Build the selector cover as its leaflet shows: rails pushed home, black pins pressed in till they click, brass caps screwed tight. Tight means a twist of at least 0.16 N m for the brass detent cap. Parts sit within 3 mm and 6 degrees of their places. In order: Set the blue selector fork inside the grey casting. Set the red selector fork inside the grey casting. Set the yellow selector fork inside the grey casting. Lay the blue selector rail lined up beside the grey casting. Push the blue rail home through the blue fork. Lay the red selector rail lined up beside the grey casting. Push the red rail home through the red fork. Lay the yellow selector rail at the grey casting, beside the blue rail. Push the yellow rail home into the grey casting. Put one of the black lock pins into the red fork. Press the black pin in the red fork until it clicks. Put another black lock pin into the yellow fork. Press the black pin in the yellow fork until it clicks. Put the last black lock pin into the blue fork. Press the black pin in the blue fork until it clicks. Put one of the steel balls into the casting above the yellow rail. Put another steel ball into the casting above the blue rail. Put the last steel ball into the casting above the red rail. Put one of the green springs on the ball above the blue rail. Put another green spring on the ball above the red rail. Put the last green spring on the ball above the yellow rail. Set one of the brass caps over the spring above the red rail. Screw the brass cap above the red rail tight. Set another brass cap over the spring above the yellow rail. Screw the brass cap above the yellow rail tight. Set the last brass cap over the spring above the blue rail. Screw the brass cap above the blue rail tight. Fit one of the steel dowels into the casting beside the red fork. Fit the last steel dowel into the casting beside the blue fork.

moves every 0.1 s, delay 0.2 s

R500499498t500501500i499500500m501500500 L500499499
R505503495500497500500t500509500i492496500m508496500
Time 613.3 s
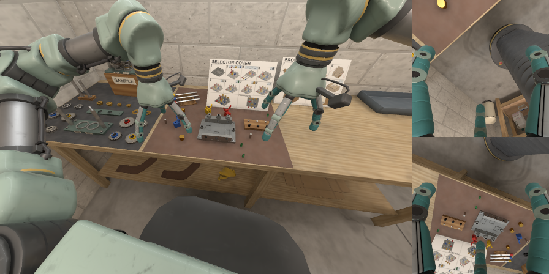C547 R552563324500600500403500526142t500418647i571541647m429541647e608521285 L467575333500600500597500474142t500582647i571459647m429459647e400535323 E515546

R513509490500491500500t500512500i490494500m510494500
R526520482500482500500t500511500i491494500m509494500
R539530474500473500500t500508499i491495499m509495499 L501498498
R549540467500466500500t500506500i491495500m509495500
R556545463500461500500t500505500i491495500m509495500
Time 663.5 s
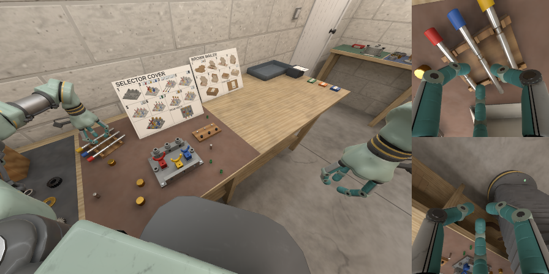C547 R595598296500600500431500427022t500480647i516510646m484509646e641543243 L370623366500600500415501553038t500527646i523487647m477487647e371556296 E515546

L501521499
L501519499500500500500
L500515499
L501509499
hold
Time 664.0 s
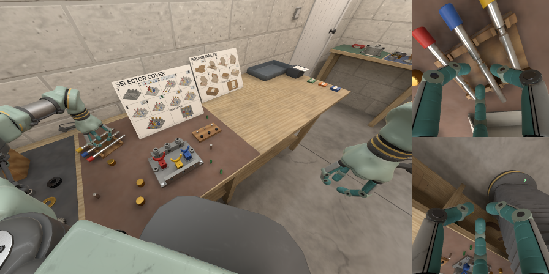C547 R595598296500600500431500427022t500480647i516510646m484509646e641543243 L370631366500600500415500552038t500527646i523487647m477487647e371558297 E515546

L501500499
Lt500497501i496502500m504502500
Lt500496501i495502500m505503500
Lt500496501i495503500m505503500
Lt500494500i495503500m505503500
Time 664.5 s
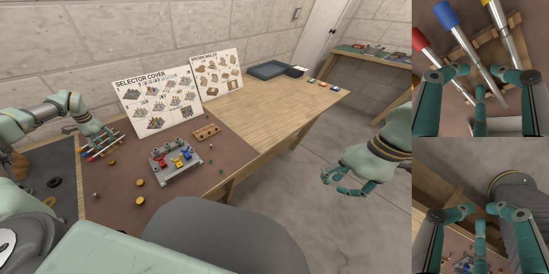C547 R595598296500600500431500427022t500480647i516510646m484509646e641543243 L370634367500600500415500552036t500526646i523487647m477487647e372559297 E515546

Lt500494500i495503500m505503500
Lt500499500i495503500m505503500
Lt500500499i495503500m505503500
Li495503500m505503500
Li495503499m505503499
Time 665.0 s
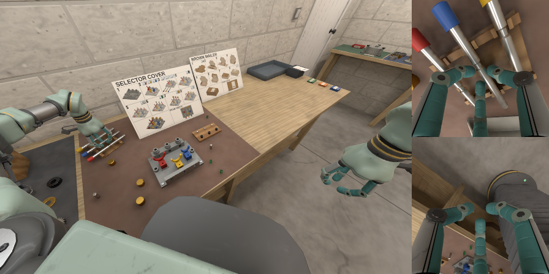C547 R595598296500600500431500427022t500480647i516510646m484509646e641543243 L370634367500600500415500552021t500521648i515491647m485491647e372559297 E515546

Li495503499m506503499
Li495503500m505503500
Li499500500m505503500
Li499501499
Lt500485493i484510488m516510488
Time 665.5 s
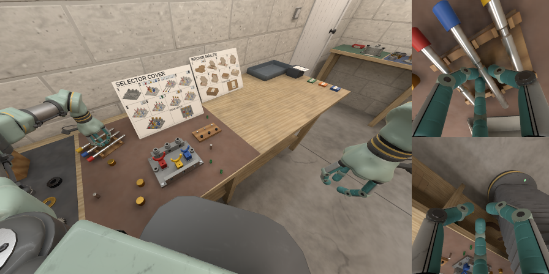C547 R595598296500600500431500427022t500480647i516510646m484509646e641543243 L370634367500600500415500552012t500522647i509495647m492495647e372559297 E515546

Lt500473485i470518474m529518472
Lt500465477i463522461m536522459
Lt500466478
Li465520463m534521461
hold
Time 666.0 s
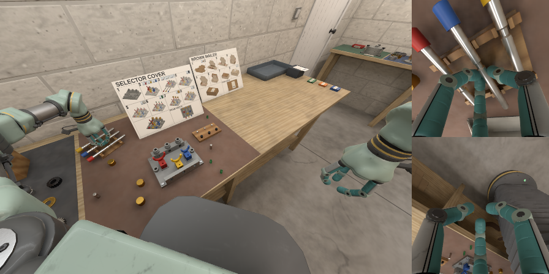C547 R595598296500600500431500427022t500480647i516510646m484509646e641543243 L370634367500600500415500552005t500520646i505497645m496497645e372559297 E515546

hold
hold
hold
L501497499
L501496499
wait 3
